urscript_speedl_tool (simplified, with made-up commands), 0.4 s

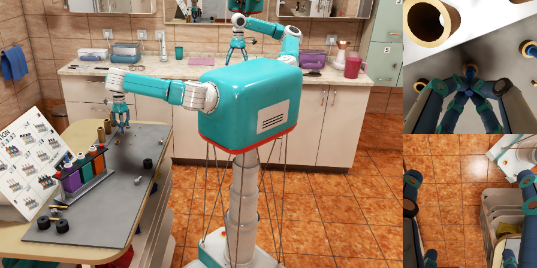R 194 549 1892, 0 100 0, -77 0 -64, 126, tips 0 -73 123, 72 0 123, 0 72 123, -72 0 123. L -398 796 1610, 0 100 -1, -30 1 95, 4, tips 0 8 123, 9 0 123, 0 -9 123, -8 0 123. Base. Camera 868, 0 47 88, 100 0 0

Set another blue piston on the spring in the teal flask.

right: speedl(in_tool([0.000, 0.000, 0.000, 0.00, 0.00, 0.00]), a=5)
right: rq_move(0)
right: set_thumb([0.000, 0.000, 0.000])
right: set_index([0.000, 0.000, 0.000])
right: set_middle([0.000, 0.000, 0.000])
right: set_ring([0.000, 0.000, 0.000])
left: speedl(in_tool([0.066, -0.131, -0.109, 0.00, 0.00, 0.00]), a=5)
left: rq_move(255)
left: set_thumb([0.000, 0.000, 0.000])
left: set_index([0.000, 0.000, 0.000])
left: set_middle([0.000, 0.000, 0.000])
left: set_ring([0.000, 0.000, 0.000])
set_base([0.000, 0.000, 0.000])
